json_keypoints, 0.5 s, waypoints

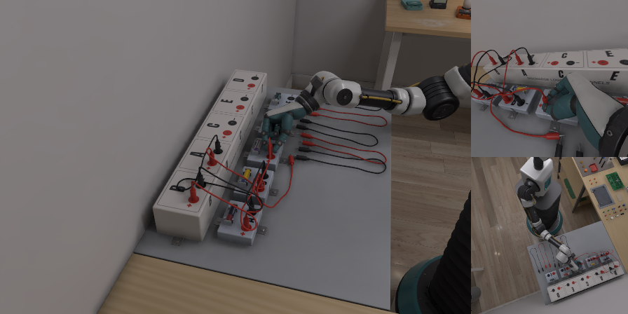R 673 -335 874, 46 58 -67, 80 -60 4, 0, tips 17 37 124, 16 58 126, 7 45 63, -10 43 56, -22 42 51. Base. Camera 1049 501 1576, -24 -74 -63, -95 33 -2
{"arm": {"points": [617.6, -404.5, 954.7, 665.2, -329.3, 873.5, 681.3, -341.3, 874.3], "thumb": [16.7, 36.8, 124.2], "index": [15.6, 58.4, 126.1], "middle": [6.6, 45.1, 62.7], "ring": [-9.8, 43.1, 55.9], "little": [-22.4, 41.5, 50.7]}, "base": [0.0, 0.0, 0.000]}

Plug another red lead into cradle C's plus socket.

{"arm": {"points": [608.4, -394.9, 951.4, 664.3, -325.8, 870.1, 678.8, -339.6, 870.9], "thumb": [16.7, 61.2, 114.2], "index": [20.7, 32.4, 115.1], "middle": [6.5, 45.0, 62.6], "ring": [-9.9, 43.2, 55.8], "little": [-22.1, 41.5, 50.5]}, "base": [0.1, 0.0, 0.000]}
